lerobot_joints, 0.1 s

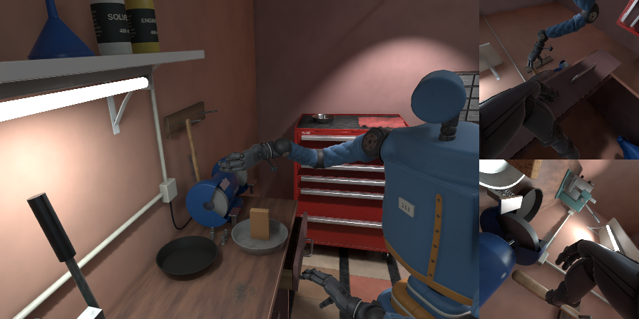R joints 28 62 -1 123 25 -44 -45, 629 -441 395, 81 -59 -9, 59 81 -1, 54, tips 17 11 124, 27 82 125, 6 81 125, -13 40 66. L joints 53 12 -110 76 -101 -43 145, 422 -148 -9, 41 -72 -56, -20 52 -83, 96, tips 17 13 122, 29 -106 123, 6 -107 125, -18 -106 121. Torso joints 215. Camera 903 599 790, -28 -90 -34, -95 32 -5
{"right_j1.pos": 27.9, "right_j2.pos": 61.8, "right_j3.pos": -1.1, "right_j4.pos": 122.8, "right_j5.pos": 24.8, "right_j6.pos": -44.3, "right_j7.pos": -44.9, "right_grip.pos": 56, "right_thumb_x.pos": 16.9, "right_thumb_y.pos": 11.2, "right_thumb_z.pos": 123.8, "right_index_x.pos": 26.7, "right_index_y.pos": 81.6, "right_index_z.pos": 124.8, "right_middle_x.pos": 5.6, "right_middle_y.pos": 81.5, "right_middle_z.pos": 125.0, "right_ring_x.pos": -13.1, "right_ring_y.pos": 40.1, "right_ring_z.pos": 66.4, "left_j1.pos": 53.4, "left_j2.pos": 12.2, "left_j3.pos": -109.7, "left_j4.pos": 75.8, "left_j5.pos": -100.7, "left_j6.pos": -42.7, "left_j7.pos": 145.4, "left_grip.pos": 100, "left_thumb_x.pos": 16.9, "left_thumb_y.pos": 12.7, "left_thumb_z.pos": 121.9, "left_index_x.pos": 29.1, "left_index_y.pos": -106.0, "left_index_z.pos": 123.5, "left_middle_x.pos": 5.6, "left_middle_y.pos": -106.9, "left_middle_z.pos": 124.6, "left_ring_x.pos": -17.9, "left_ring_y.pos": -106.2, "left_ring_z.pos": 121.2, "t1.pos": 214.8}

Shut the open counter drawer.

{"right_j1.pos": 27.9, "right_j2.pos": 61.8, "right_j3.pos": -1.1, "right_j4.pos": 122.8, "right_j5.pos": 24.8, "right_j6.pos": -44.3, "right_j7.pos": -44.9, "right_grip.pos": 56, "right_thumb_x.pos": 16.8, "right_thumb_y.pos": 11.4, "right_thumb_z.pos": 123.8, "right_index_x.pos": 26.5, "right_index_y.pos": 81.8, "right_index_z.pos": 124.8, "right_middle_x.pos": 5.6, "right_middle_y.pos": 81.7, "right_middle_z.pos": 125.0, "right_ring_x.pos": -13.2, "right_ring_y.pos": 40.1, "right_ring_z.pos": 66.2, "left_j1.pos": 55.4, "left_j2.pos": 7.2, "left_j3.pos": -109.6, "left_j4.pos": 68.1, "left_j5.pos": -101.4, "left_j6.pos": -41.7, "left_j7.pos": 150.9, "left_grip.pos": 100, "left_thumb_x.pos": 16.9, "left_thumb_y.pos": 12.6, "left_thumb_z.pos": 122.0, "left_index_x.pos": 29.1, "left_index_y.pos": -105.9, "left_index_z.pos": 123.5, "left_middle_x.pos": 5.6, "left_middle_y.pos": -106.9, "left_middle_z.pos": 124.6, "left_ring_x.pos": -17.9, "left_ring_y.pos": -108.2, "left_ring_z.pos": 121.2, "t1.pos": 214.8}
